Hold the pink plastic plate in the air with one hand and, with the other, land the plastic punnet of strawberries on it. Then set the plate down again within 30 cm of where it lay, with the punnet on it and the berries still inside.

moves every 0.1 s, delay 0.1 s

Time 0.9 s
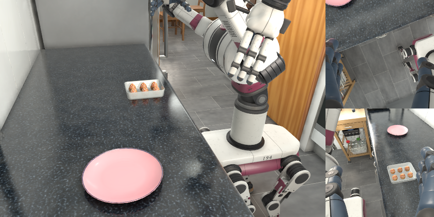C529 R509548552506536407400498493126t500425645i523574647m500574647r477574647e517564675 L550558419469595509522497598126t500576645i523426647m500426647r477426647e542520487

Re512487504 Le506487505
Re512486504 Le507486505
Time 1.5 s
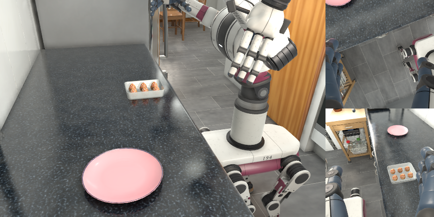C529 R509547552506536407400498493126t500425645i523574647m500574647r477574647e525555677 L550558419469595509522497598126t500576645i523426647m500426647r477426647e547510490

Re511484502 Le506485503
Re510484502 L500500500e506484502
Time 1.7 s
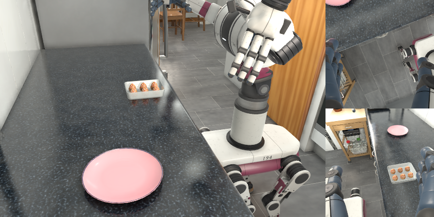C529 R509548551506536407400498493126t500425645i523574647m500574647r477574647e527552678 L550558419469595509522497598126t500576645i523426647m500426647r477426647e548507490

Re510483502 Le507483502
R501500500e509484502 Le506484502
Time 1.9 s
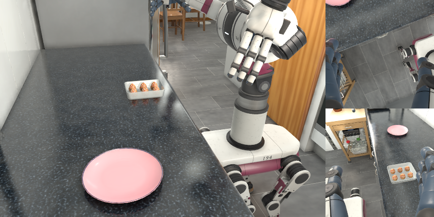C529 R509548551506536407400498493126t500425645i523574647m500574647r477574647e529548678 L550558419469595510522497598126t500576645i523426647m500426647r477426647e550504491

Re507485501 Le504485501
Re507485501 Le503485500
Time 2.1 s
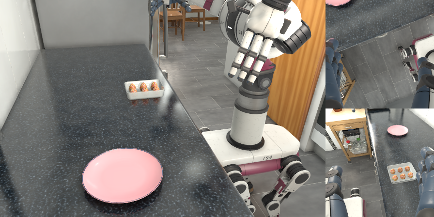C529 R509548552506536407400498493126t500425645i523574647m500574647r477574647e531545679 L550558419469595509522497598126t500576645i523426647m500426647r477426647e551500491

R500499501e507484501 L500499500e503484500
Re506484501 L501499500e502484500
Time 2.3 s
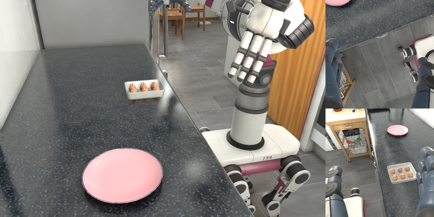C529 R509548551506536407400498493126t500425645i523574647m500574647r477574647e532542679 L550558419469595509522497598126t500576645i523426647m500426647r477426647e552497491

R500500500e505486501 Le501486499
R500500500e503488500 L500500500e501488499
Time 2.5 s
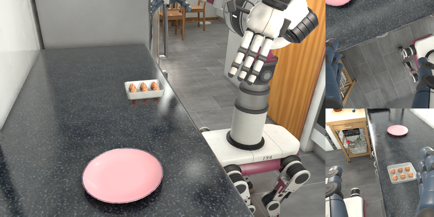C529 R509547552506536407400498493126t500425645i523574647m500574647r477574647e534538679 L550558419469595509522497598126t500576645i523426647m500426647r477426647e552493491

Re502490500 Le500490499
R500499500e502491500 Le500491499
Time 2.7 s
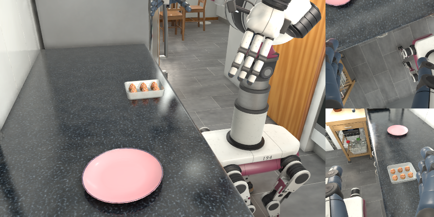C529 R509548552506536407400498493126t500425645i523574647m500574647r477574647e534536679 L550558419469595509522497598126t500576645i523426647m500426647r477426647e552491490

Re502492500 Le500492499
R500499500 L500499500
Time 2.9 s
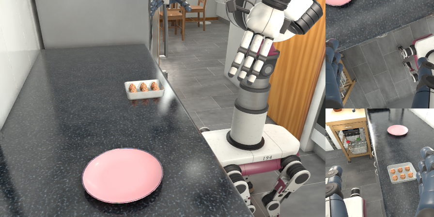C529 R509547552506536407400498493126t500425645i523574647m500574647r477574647e535534679 L550558419469595509522497598126t500576645i523426647m500426647r477426647e552489490

Re501496500 Le500496500
hold
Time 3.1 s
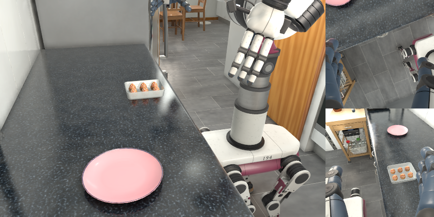C529 R509547552506536407400498493126t500425645i523574647m500574647r477574647e535533679 L550558419469595509522497598126t500576645i523426647m500426647r477426647e552488490

hold
hold
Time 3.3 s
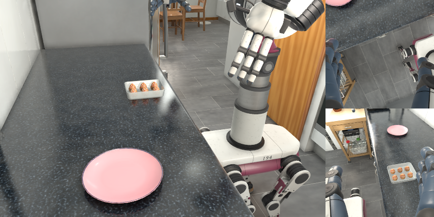C529 R509547552506536407400498493126t500425645i523574647m500574647r477574647e535532679 L550558419469595509522498598126t500576645i523426647m500426647r477426647e552487490

L500499500
hold
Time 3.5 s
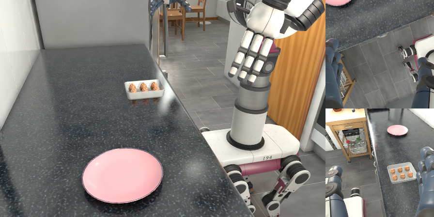C529 R509547552506537407400498493126t500425645i523574647m500574647r477574647e535532679 L550558419469595509522498598126t500576645i523426647m500426647r477426647e552487490

hold
R500501498501502499500 L498501499501497500500t500491500i500509500m500509500r500509500
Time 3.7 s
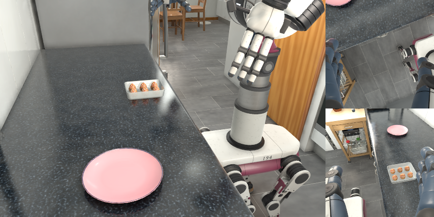C529 R509547552506537407400498493126t500425645i523574647m500574647r477574647e535532679 L550558419469595509522498598126t500576645i523426647m500426647r477426647e552487490

R499503496502505498500 L495503497502493500500t500488500i500512500m500512500r500512500
R498504493504507497500 L492505495503489500500t500489500i500511500m500511500r500511500
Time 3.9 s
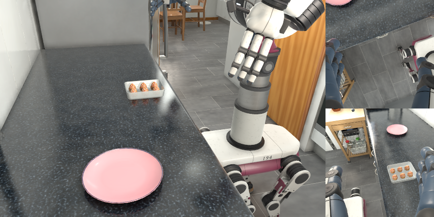C529 R509548551504537407400499495126t500425645i523574647m500574647r477574647e535532679 L549558419469595509519497598123t500572646i523431647m500431647r477431647e552487490

R497505491505509497500 L489507494504486501500t500491499i500511499m500511499r500511499
R496507489505511496500 L488508493505484501500t500493500i500511500m500511500r500511500
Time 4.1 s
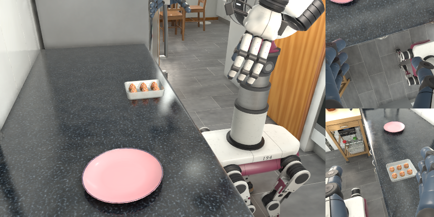C529 R508549550500540408400501501126t500425645i523574647m500574647r477574647e535529678 L547559417468594509510494599109t500565645i523438647m500438647r477438647e551488489

R496508488506513495500 L487508492505482501500t500494500i500511500m500511500r500511500e493510494
R495507488506513495500 L487508492505482501500t500494500i500512500m500512500r500512500e492511495
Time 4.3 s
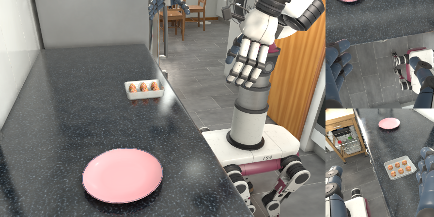C529 R507551547494544410401505509126t500425645i523574647m500574647r477574647e534525676 L545561416467594508498490600098t500561645i523445647m500445647r477445647e551490488

R495507488506513496500e496463480 L487508493505482501500t500493500i500512500m500512500r500512500
R496508489507513496500 L487508493505482501500t500492499i500512500m500512500r500512500
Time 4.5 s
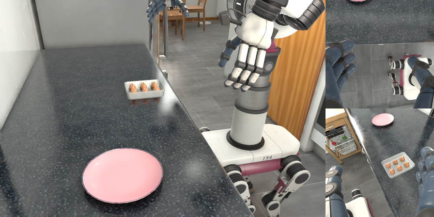C529 R506552545487548413402507519126t500425645i523574647m500574647r477574647e533517673 L542563414465593508485486598088t500558646i523452647m500452647r477452647e549492487

R496508489507514495500 L487508493505483501500t500491499i500512500m500512500r500512500
R495508488507514495500 L487509493506483500500t500490500i500512500m500512500r500512500
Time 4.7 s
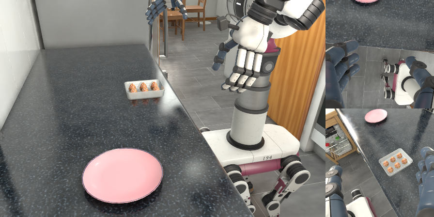C529 R505554542481553417404509528126t500425645i523574647m500574647r477574647e532510668 L539565413464593506472483594077t500553645i523459647m500459647r477459647e548494486

R495507487506513495500 L487509492505482500500t500490500i500512500m500512500r500512500
R495507487506513495500 L486508493505482501500t500489500i500512500m500512500r500512500e495509498
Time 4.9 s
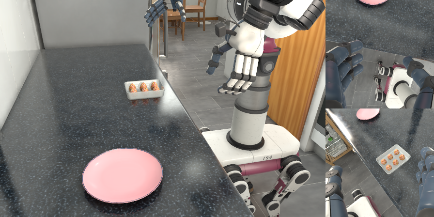C529 R504556540475557422408511538126t500425645i523574647m500574647r477574647e530504663 L536567411463593506460478589065t500548645i523466647m500466647r477466647e547496485

R495508488506514495500 L486508494505482501500t500490500i500512500m500512500r500512500e494511498
R495508488506514495500 L487508493505483501500t500489500i500505500m500505500r500505500e495510498
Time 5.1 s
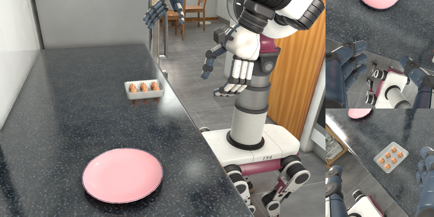C529 R503558537470562427413513547126t500425645i523574647m500574647r477574647e528502658 L533568410462592505449475582052t500543645i523472647m500472647r477472647e546497484

R495508487506513495500 L487508492505483501500t500488500i500505500m500505500r500505500
R496508487506513496500 L487508492505482501500t500488500i500503500m500503500r500503500
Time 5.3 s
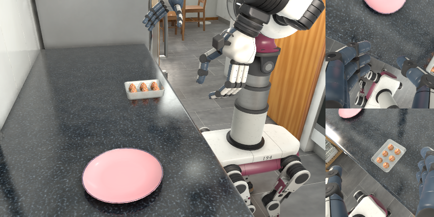C529 R502560535465566433418514556126t500425645i523574647m500574647r477574647e525500652 L530570408461592503439472574043t500537645i523477647m500477647r477477647e545500484

R495508487506513496500 L487508493505482501500t500488500r500503500
R495509487507513495500 L487508493505482500500t500497499i500502499m500502499r500502499
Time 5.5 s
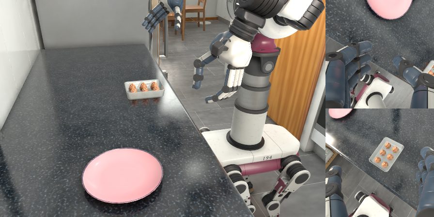C529 R501562532461570440424513564126t500425645i523574647m500574647r477574647e524498645 L528572406460592502430469564034t500531645i523479647m500479647r477479647e544501483

R495509487507513495500 L487509493505482500500t500489497i500507498m500507498r500507498e495511498
R494510486506513496500e487508469 L486511493505483501500t500497500i500501500m500501500r500501500e495512498
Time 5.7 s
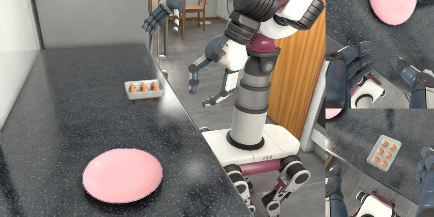C529 R499564530459574447431513572126t500425645i523574647m500574647r477574647e522496638 L525574405461592500422467553029t500527645i523480646m500480646r477480646e544502483

R494512486506513496500e474537474 L486511492505483501500t500488497i500505499m500505499r500505499e495511497
R494515486506513495500e467560474 L485513492505482501500t500500501i500497501m500497501r500497501
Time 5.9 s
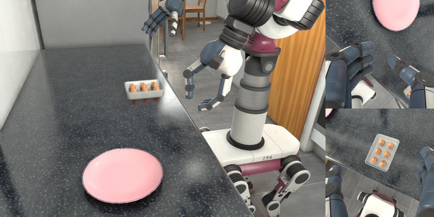C529 R498566527456578455439511578126t500425645i523574647m500574647r477574647e520496631 L522576403460592499416464541023t500523644i523482646m500482646r477482646e542505482

R493516485506513495500e470569471 L484514492505482501500t500494499i500502500m500502500r500502500
R493518484506513496500e478572466 L484517491505482500500t500502502i500497501m500497501r500497501
